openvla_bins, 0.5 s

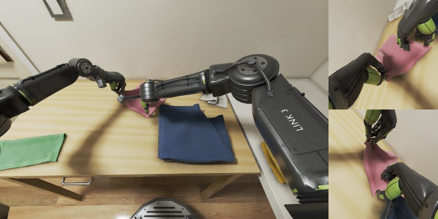R -90 -10 678, -2 64 77, -23 -75 62, 45, tips 15 17 124, 21 76 126, 4 77 126, -13 77 122, -28 79 109. L -221 -89 692, 0 59 81, -72 56 -41, 0, tips 14 -37 125, 22 -51 126, 6 -51 126, -12 -47 122, -28 -49 109. Base. Head 0 49. Camera 1344, 0 -66 -75

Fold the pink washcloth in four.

128 136 138 128 128 128 120 128 128 128 128 128 128 128 128 128 128 128 128 128 128 128 128 128 128 128 128 128 0 128 128 128 128 128 128 128 128 128 128 128 128 128 128 128 128 128 128 128 128
